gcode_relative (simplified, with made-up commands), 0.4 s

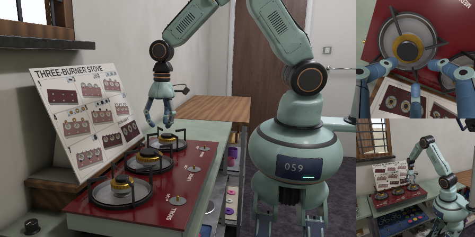R 98 -476 164, 4 0 -100, 100 -2 4, 53, tips 0 -41 147, 27 16 147, -27 16 147. Base. Camera 1031 -174 408, -94 -24 -23, -25 97 0

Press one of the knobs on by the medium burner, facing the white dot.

G91 G1 X-88.5 Y-26.3 Z-6.3 A0.0 B-0.5 C0.0 S35.0
M100 (thumb) 0.0 6.6 -0.5
M100 (index) -5.3 -2.8 -1.0
M100 (middle) 5.2 -3.5 -1.0
